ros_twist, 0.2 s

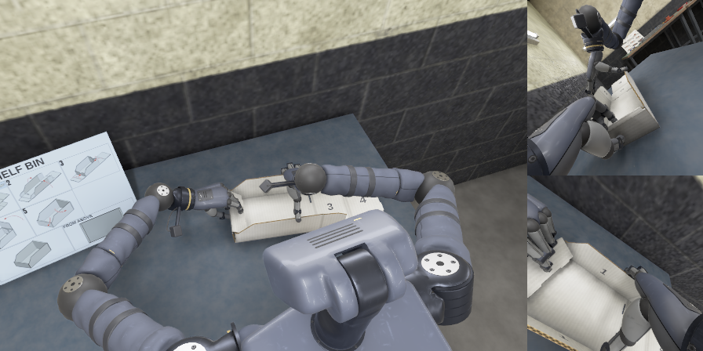R 492 -127 75, -10 2 -99, 98 -18 -10, 96, tips 15 -37 105, 21 130 107, 4 131 108, -12 131 104, -31 125 83. L 522 39 40, -5 -44 -90, 10 89 -44, 10, tips 15 -31 124, 15 -69 126, 6 -44 71, -10 -41 63, -21 -39 58. Camera -96 170 1069, 56 -20 -80, -34 -94 0

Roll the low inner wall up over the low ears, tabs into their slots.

right_twist: {linear: {x: 0.000, y: -0.001, z: 0.000}, angular: {x: 0.00, y: 0.00, z: 0.00}}
right_gripper: {position: 0.096}
right_thumb: {thumb_x: 0.000, thumb_y: 0.000, thumb_z: 0.000}
right_index: {index_x: 0.000, index_y: 0.000, index_z: 0.000}
right_middle: {middle_x: 0.000, middle_y: 0.000, middle_z: 0.000}
right_ring: {ring_x: 0.000, ring_y: 0.000, ring_z: 0.000}
right_little: {little_x: 0.000, little_y: 0.000, little_z: 0.000}
left_twist: {linear: {x: -0.005, y: -0.006, z: -0.037}, angular: {x: -0.07, y: 0.00, z: 0.00}}
left_gripper: {position: 0.000}
left_thumb: {thumb_x: 0.001, thumb_y: 0.002, thumb_z: 0.000}
left_index: {index_x: 0.004, index_y: 0.009, index_z: -0.006}
left_middle: {middle_x: -0.001, middle_y: 0.000, middle_z: -0.007}
left_ring: {ring_x: 0.000, ring_y: 0.000, ring_z: -0.007}
left_little: {little_x: 0.000, little_y: 0.000, little_z: 0.000}
